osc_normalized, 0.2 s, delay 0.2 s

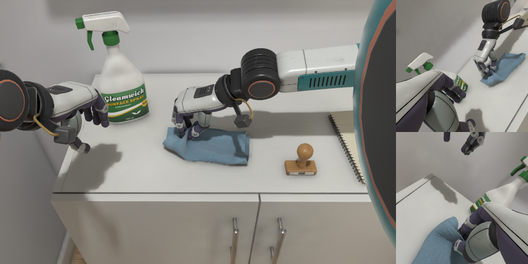R 578 -198 34, 18 12 -98, 81 55 21, 1, tips 16 39 122, 21 55 121, 8 56 124, -13 48 120, -28 50 106. L 601 -7 157, 6 -13 -99, -43 89 -14, 42, tips 15 -19 122, 21 -76 123, 4 -77 123, -12 -77 119, -27 -79 107. Camera 161 149 589, 52 -47 -71, -69 -72 -3

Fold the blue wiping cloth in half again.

[-0.002, 0.002, 0.006, 0.031, -0.041, -0.001, 1.00, 0.000, 0.000, 0.000, 0.000, 0.000, 0.000, 0.000, 0.000, 0.000, 0.000, 0.000, 0.000, 0.000, 0.000, 0.000, 0.000, 0.000, 0.000, 0.000, 0.000, 0.000, 0.09, 0.000, 0.000, 0.000, 0.000, 0.000, 0.000, 0.000, 0.000, 0.000, 0.000, 0.000, 0.000, 0.000, 0.000, 0.000]
